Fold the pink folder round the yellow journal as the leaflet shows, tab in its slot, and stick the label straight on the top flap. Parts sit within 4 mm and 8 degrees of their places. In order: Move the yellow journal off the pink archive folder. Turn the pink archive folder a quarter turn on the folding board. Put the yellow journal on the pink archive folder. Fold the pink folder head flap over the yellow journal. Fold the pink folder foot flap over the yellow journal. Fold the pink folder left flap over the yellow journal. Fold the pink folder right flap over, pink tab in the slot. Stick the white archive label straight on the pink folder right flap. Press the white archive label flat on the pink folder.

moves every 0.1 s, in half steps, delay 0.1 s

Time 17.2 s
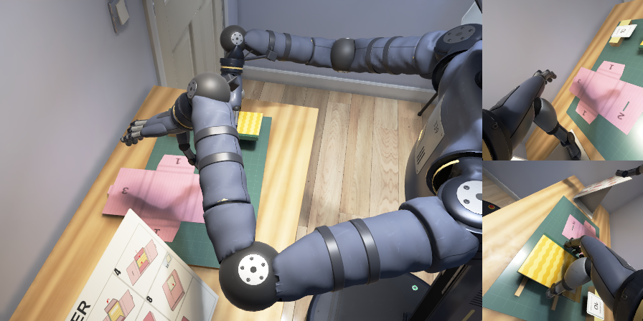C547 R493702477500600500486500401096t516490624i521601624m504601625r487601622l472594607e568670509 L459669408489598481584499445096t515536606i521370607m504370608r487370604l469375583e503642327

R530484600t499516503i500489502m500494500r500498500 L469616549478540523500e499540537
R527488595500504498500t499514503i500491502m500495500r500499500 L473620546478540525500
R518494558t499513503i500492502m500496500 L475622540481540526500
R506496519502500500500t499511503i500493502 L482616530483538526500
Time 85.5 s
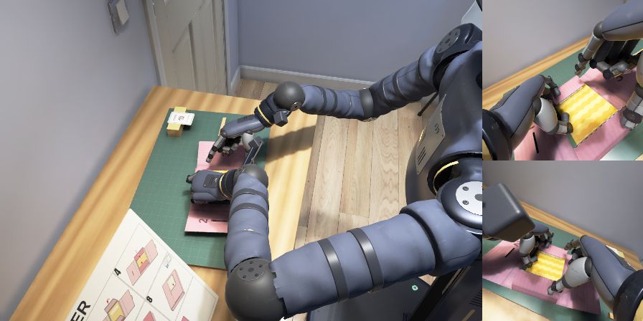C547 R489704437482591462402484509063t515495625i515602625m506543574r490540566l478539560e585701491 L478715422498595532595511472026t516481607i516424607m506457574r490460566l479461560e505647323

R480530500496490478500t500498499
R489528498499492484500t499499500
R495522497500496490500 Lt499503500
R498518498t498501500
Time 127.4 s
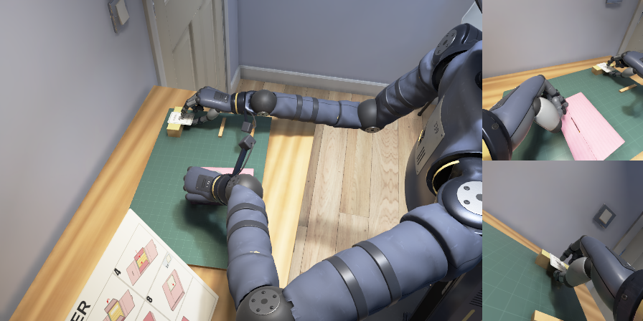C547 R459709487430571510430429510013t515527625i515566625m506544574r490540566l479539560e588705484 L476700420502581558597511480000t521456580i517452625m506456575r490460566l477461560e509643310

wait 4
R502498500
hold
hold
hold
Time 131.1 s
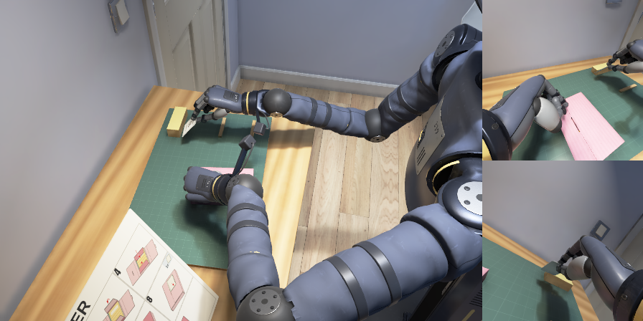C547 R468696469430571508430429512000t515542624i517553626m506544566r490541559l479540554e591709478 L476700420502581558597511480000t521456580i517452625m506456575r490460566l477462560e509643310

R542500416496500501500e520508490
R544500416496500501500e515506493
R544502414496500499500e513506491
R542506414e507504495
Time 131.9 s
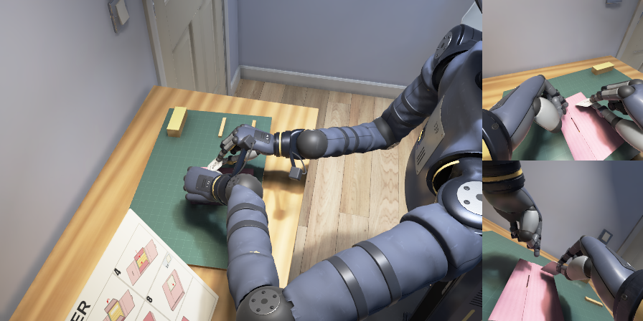C547 R486698433429570504431429515000t515542624i517553626m506544566r490541559l479540554e597712474 L476701420502581558597511480000t521456580i517452625m506456575r490460566l477462560e509643310

R500500498e498498500
Re498498500
hold
hold
R506506501
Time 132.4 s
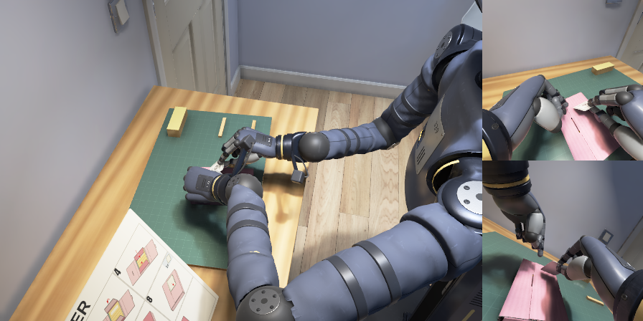C547 R487698432429570504431429515000t515542624i517553626m506544566r490541559l479540554e597712474 L476700420502581558597511480000t521456580i517452625m506456575r490460566l477462560e509643310

R510514500
R514516499
R514514499
R510508500
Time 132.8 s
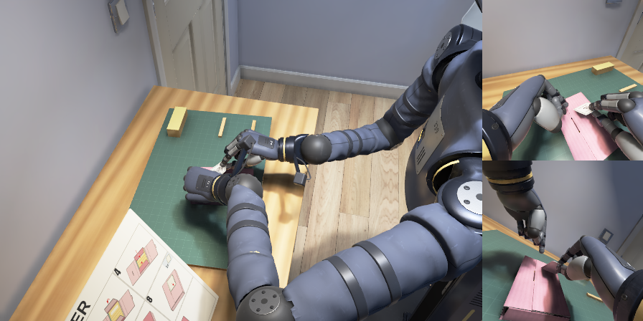C547 R489700432429570504431429515000t515542624i517553626m506544566r490541559l479540554e600713474 L476700420502581558597511480000t521456580i517452625m506456575r490460566l477461560e509643310

hold
hold
hold
Rt502507498r500501499
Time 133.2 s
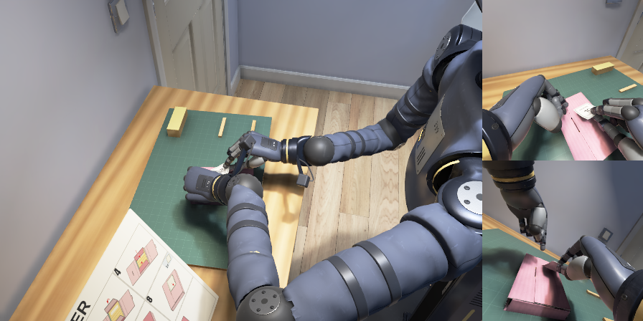C547 R490701432429570503431429515000t515542624i517553626m506544566r490541559l479540554e601713474 L476700420502581558597511480000t521456580i517452625m506456575r490460566l477462560e509643310

R500500500
hold
hold
hold
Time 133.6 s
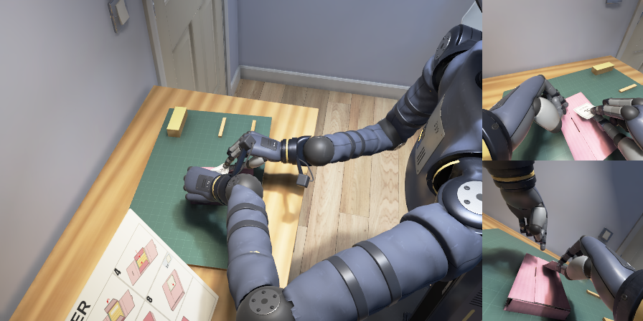C547 R490701432429570504431429515000t515542624i517553626m506544566r490542559l479540554e601713474 L476700420502581558597511480000t521456580i517452625m506456575r490460566l477461560e509643310

R500502502
R502508502
R506514501502500500500
R508518500
R508518500
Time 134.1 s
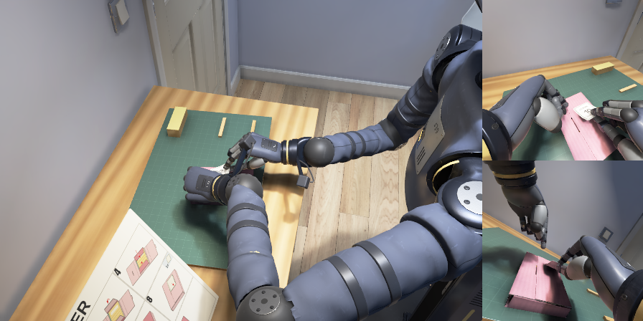C547 R490703432429570504431429515000t515542624i517553626m506544566r490542559l479540554e602713474 L476700420502581558597511480000t521456580i517452625m506456575r490460566l477462560e509643310

R506518501
R504516499
hold
R500502500
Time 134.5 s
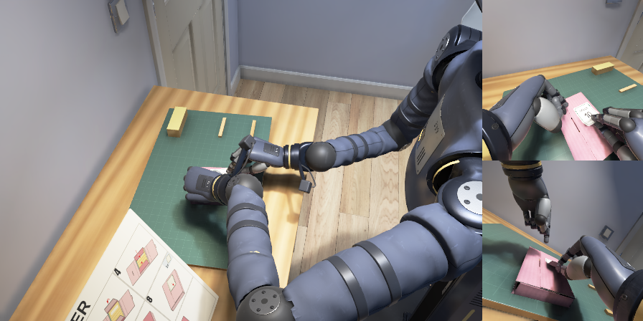C547 R492707433429570504431429514000t515542624i517553626m506544566r490542559l479540554e605714474 L476700420502581558597511480000t521456580i517452625m506456575r490460566l477462560e509643310

hold
hold
hold
L512518530
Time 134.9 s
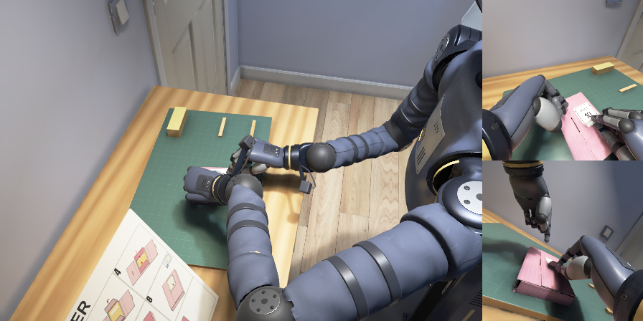C547 R492707433429570504431429515000t515542624i517553626m506544566r490542559l479540554e605714474 L476700420502581558597511480000t521456580i517452625m506456575r490460566l477462560e509643310

L522534559e481534557
L520538559e483532556
L512532540e490524541
L508526519
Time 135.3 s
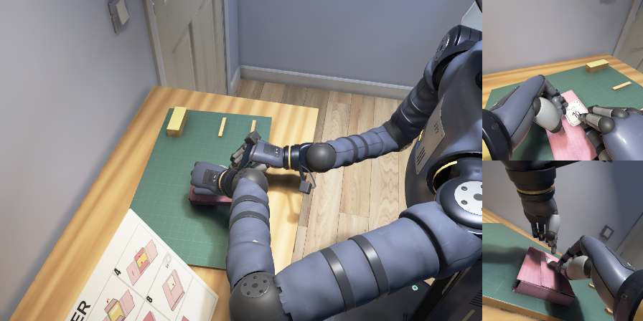C547 R492707433429570504431429515000t516542624i517553626m506544566r490542559l479540554e605714474 L479706429503581558597511480000t521456580i517452625m506456575r490460566l477461560e506648318

L505522503
L502518500
L502522500
Li500499500
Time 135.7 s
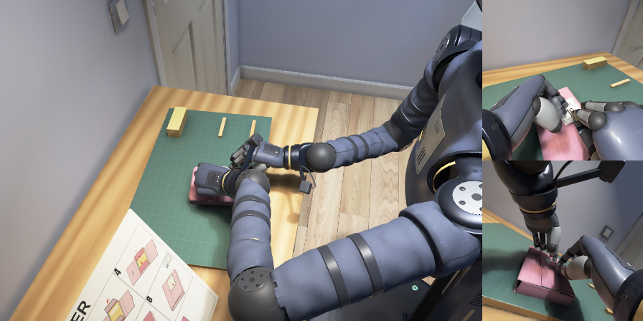C547 R492707432429570504431429514000t515542624i517553626m506544566r490542559l479540554e605714474 L480710431502581559597512480000t521456580i517453624m506456575r490460566l477461560e506651321

L504520499
hold
Li500499500
Rt500505499i500496499
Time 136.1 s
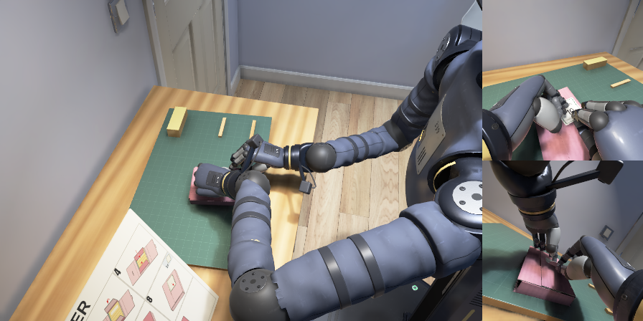C547 R492707432429570504431429514000t515542624i517553626m506544566r490542559l479540554e605714474 L480710431501581559597513480000t521456580i518454624m506456575r490460566l477461560e506652321

Rt500502500i500498500
Rt500499500i500501500
R498498502t500498500i500502500 Li499499500
R498496502t501496500i500504500
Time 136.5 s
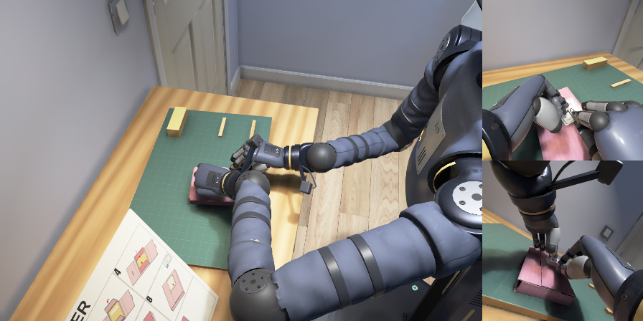C547 R492707432429570504431429514000t515541625i516554626m506544566r490542559l479540554e605714474 L480710431501581559597513480000t521456580i518454624m506456575r490460566l477461560e506652321

R500494502t500496499i499509501 Li499498500
R502496500t500491499i498514500m500500504r500499503l500500502
R508494498t499491499i498513500m500500506r500499505 Li499495501
R514494499t500492499i499507499m500500503
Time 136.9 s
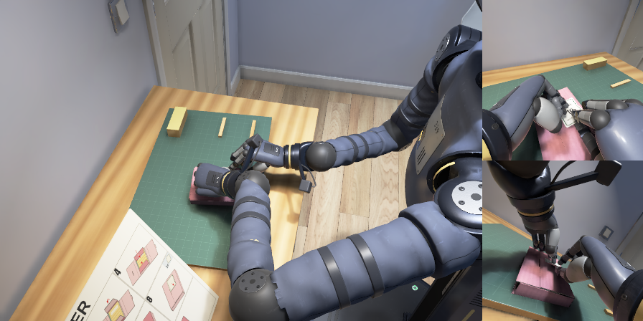C547 R492706433429570504431429515001t515535625i516559627m506544567r490542560l479540554e605714474 L480710431501581559597513480000t521457580i518455623m506456575r490460566l477461560e506652321

R518494498t500495499i500500499m500500502r500499503l500500502 Li498491503
R522492498m500500502r500500502e514500509
R530492498r500500502l500500502e518500511
R534490497m500500502e522500508 Li497487504
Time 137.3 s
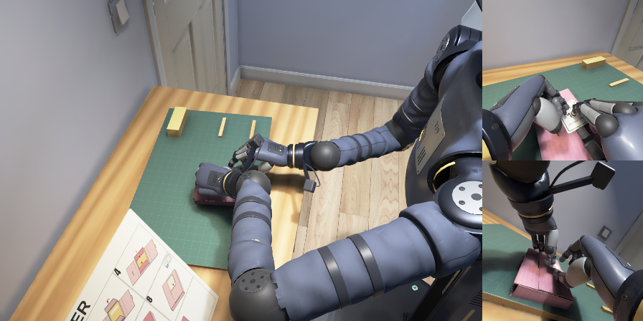C547 R494706433429570504431429515010t516529624i515563626m506544572r490540564l478540557e607714474 L481710432502581559597512480000t521457581i519461621m506456575r490460566l477461560e506652321

R524492497t499500500l500500501
R506498501t500503501m500500501 Li496484505
Rl500499501 Li497485504
Li496484504
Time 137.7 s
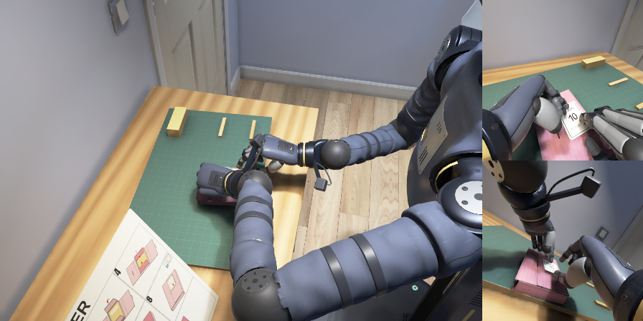C547 R500704432429570504431429514010t515528624i515563625m506543574r490541566l478540558e610714475 L481710432502581559597512480000t521457581i518458622m506456575r490460566l477461560e506652321

Li496483504
R496502501l501500500
R494504501 Li496483504
R490504502 Li496482504
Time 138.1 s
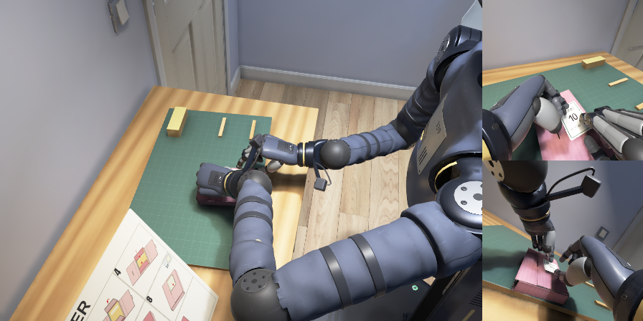C547 R500704432429570504431429514008t515530624i515563625m506543574r490541566l478539559e610714476 L481710432502581559597512480000t521457581i518457623m506456575r490460566l477461560e506652321

hold
Li496481504
Li496484504
Li496483504
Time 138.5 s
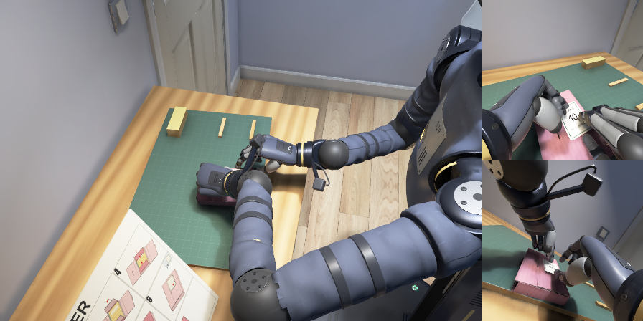C547 R499704432429570504431429514008t515530624i515563625m506543574r490541566l479539559e610714475 L481710432502581559597512480000t521457580i518456623m506456575r490460566l477461560e506652321

hold
R497498505t500495500i500505500 L493518497i496482504
R499482516502498500500t500487500i500513500 L493508497i496483504
R500464531502496500500t500480500i500520500 L495498497
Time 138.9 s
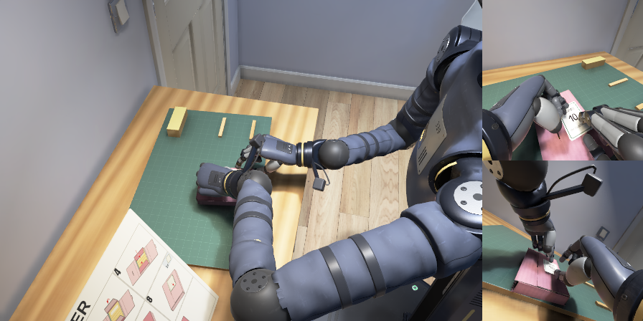C547 R499704433429570504431429514010t515529624i515564625m506544574r490541566l479539559e610714476 L481710432502581559597512480000t521457580i518455623m506456575r490460566l477461560e506652321

R502458540504494499500 L504488499
R505460544504494499500 L513480502
R507462546504496499500 L520486500i500504499
R509466545504496499500 L524500497i501508498
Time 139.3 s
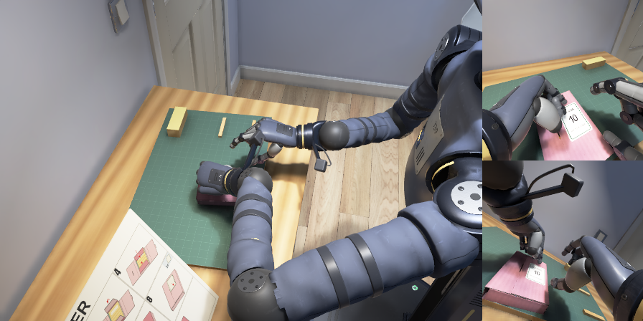C547 R499696441429570503430429510039t515510624i515583625m506544574r490541566l479539559e608710485 L482708431502581558597511480000t521456580i516443627m506456575r490460566l477461560e506650321

R507466547504494499500e502466563 L516518499i501508498e500508502
R508468549504494499500e505462564 L506526501
R508470549504496499500e508462560 L502518502
R509472545504496499500 L506506499
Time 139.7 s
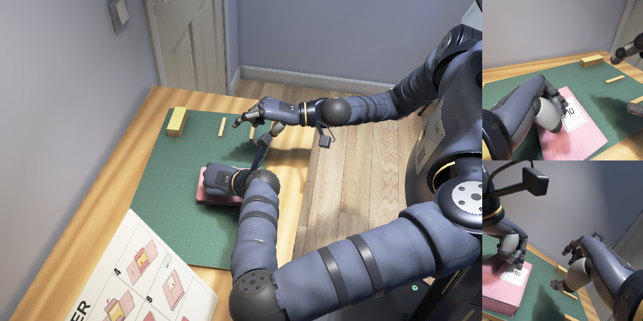C547 R501688451429571503429429505040t515509624i515584625m506544574r490541566l479539559e609704498 L485710431502581559597512480000t521456580i517452624m506456575r490460566l477461560e507652321

R504484528 L512494500
R500496508 L518484500
L524484499
L528496496
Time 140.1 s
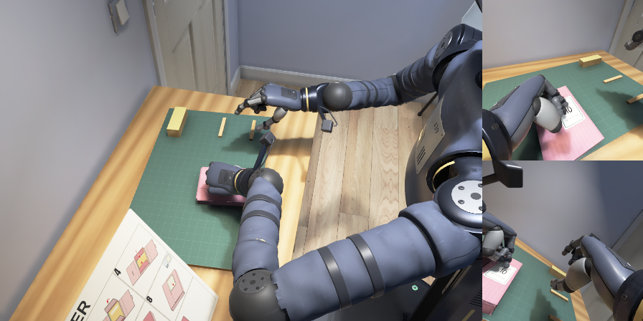C547 R502684457430571503429430503040t515509624i515584625m506544574r490541566l479539559e610699505 L488708431502581558597512480000t521456580i517452625m506456575r490460566l477461560e507652320

L520514498
L508524500
L502518502
L502506500
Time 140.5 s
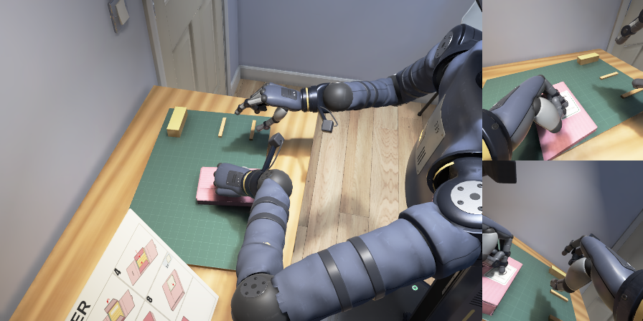C547 R502684457430571503429429503040t515509624i515584625m506544574r490541566l479539559e610699505 L491710431502581558597512480000t521456580i517453624m506456575r490460566l477461560e507654320

L504490497e498488498
L505468493i500499500e496474493
L508440490e496458489
L513426485e498454482
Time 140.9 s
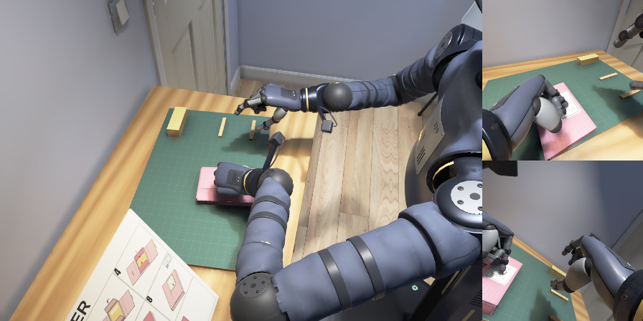C547 R502685457430571503429430503040t515509624i515584625m506544574r490541566l479539559e610699505 L492707430502581558597512480000t521456580i517453624m506456575r490460566l477461560e507652319

L519422482i500498501e501452475
L522424477i500498501e505454475
L524426475e507452476
L522434477
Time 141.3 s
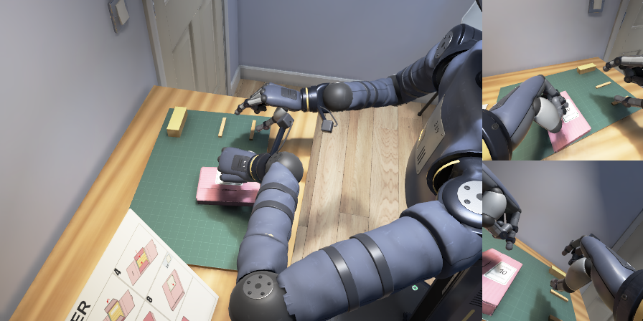C547 R502684457430571503429429503040t515509624i515584625m506544574r490541566l479539559e610698505 L496690426502581558597512480000t521456580i518453624m506456575r490460566l477461560e507642314

L514460487
hold
hold
hold
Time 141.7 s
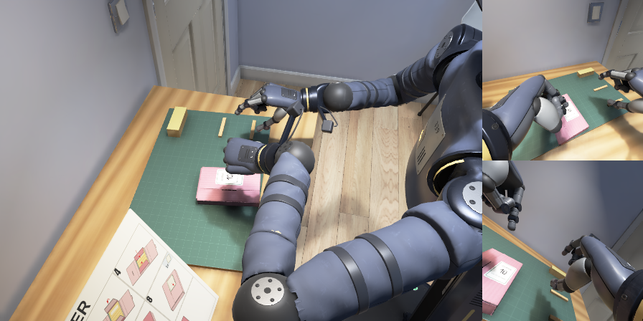C547 R502684457430571503429429503040t515509624i515584625m506544574r490541566l479539559e610699505 L499681423502581558597512480000t521456580i518452625m506456575r490460566l477461560e508636311

hold
hold
R504498501
hold
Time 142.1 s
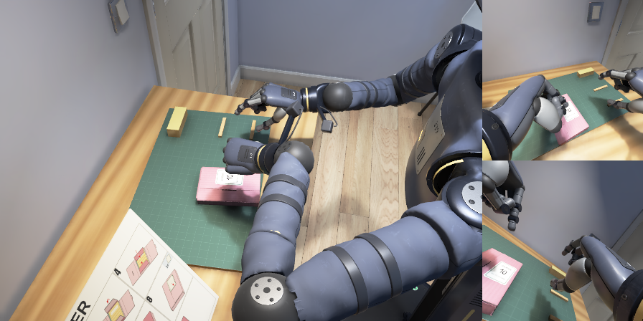C547 R502684457430571503429429503040t515509624i515584625m506544574r490541566l479539559e610699505 L499681423502581558597511480000t521456580i518452625m506456575r490460566l477461560e508636311

R502500500
hold
hold
L496532511
L493564524
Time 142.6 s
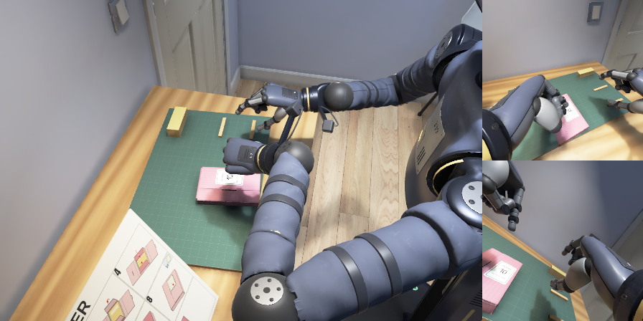C547 R503684457430571503429430503040t515509624i515584625m506544574r490541566l479539559e610699505 L499682423502581558597511480000t521456580i518452625m506456575r490460566l477461560e508636311

L493580528e490548533
L493580526e493548528
L494578520e499552525
L497576515e502550518
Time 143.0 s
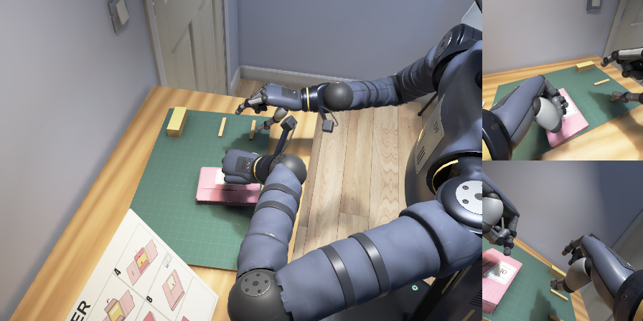C547 R503684457430571503429430503040t515509624i515584625m506544574r490541566l479539559e610698505 L497697429503581558597511480000t521456580i518452625m506456575r490460566l477462560e507646318

L499556506e502534512
L500534502
L500518500500500500500
L500512500
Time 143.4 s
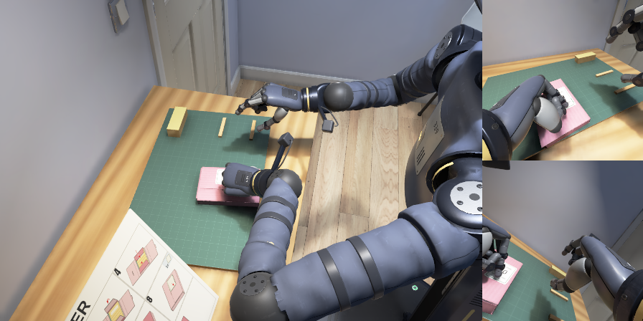C547 R503684457430571503429430503040t515509624i515584625m506544574r490541566l479539559e610699505 L497710431503581558597511480000t521456580i518452625m506456575r490460566l477461560e507654321

Li499499500
hold
hold
Li500501500
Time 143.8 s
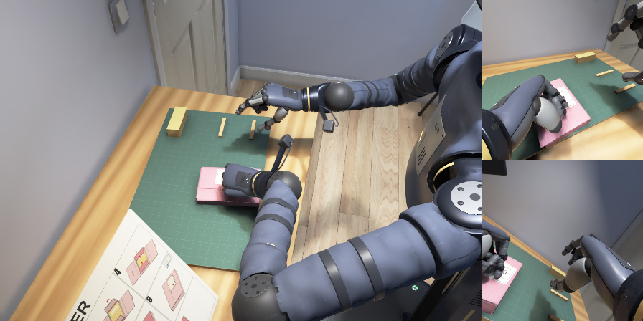C547 R503684457429571503429429503040t515509624i515584625m506544574r490541566l479539559e610699505 L497710431502581559597512480000t521456580i517453624m506456575r490460566l477462560e507655321

Li499500500
Li500501500
L502508498i499498501
L502494498
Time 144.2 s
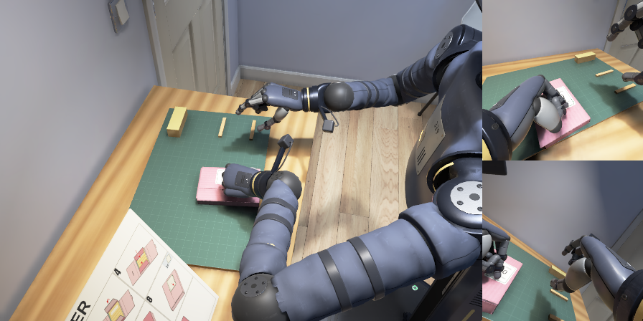C547 R503684457430571503429429503040t515509624i515584625m506544574r490541566l479539559e610699505 L496710431502581559597512480000t521456580i517454624m506456575r490460566l477461560e507655321

L501476494
L498442480e499456474
L498416460i500499500e507440452
L497412442e519438431
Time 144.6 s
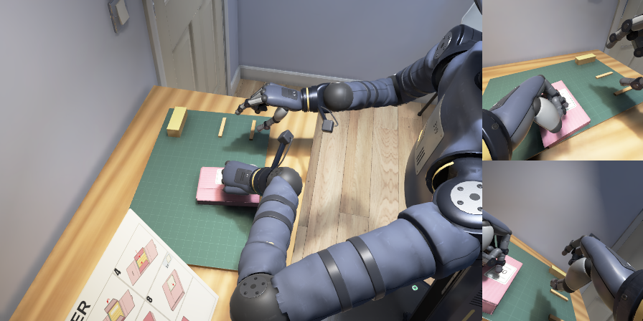C547 R503684457430571503429430503040t515509624i515584625m506544574r490541566l479539559e610699505 L496704429503581558597511480000t521456580i517453624m506456575r490460566l477461560e507650318

L496420429e531438418
L495428424i500498501
L495436425i500498501
L497460454
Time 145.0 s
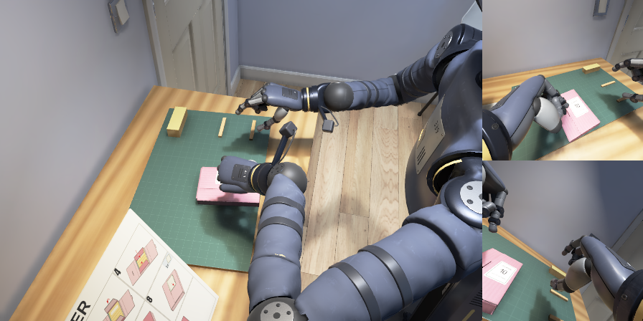C547 R503684457430571503429429503040t515509624i515584625m506544574r490541566l479539559e610698505 L496686414502581558597512480000t521456580i518454624m506456575r490460566l477461560e514637302

hold
L498502500
L498502502
hold
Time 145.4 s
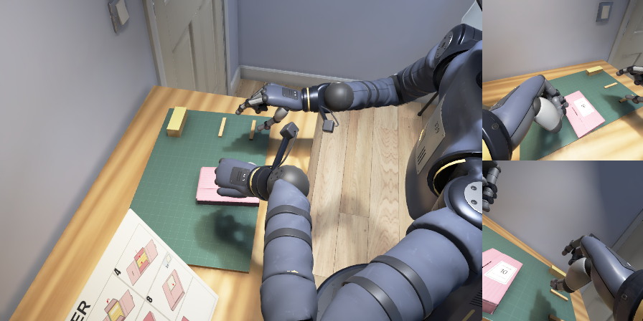C547 R503684457430571503429430503040t515509624i515584625m506544574r490541566l479539559e610698505 L495681408503581558597511480000t521456580i518453624m506456575r490460566l477462560e518634295

hold
hold
L500500498
hold
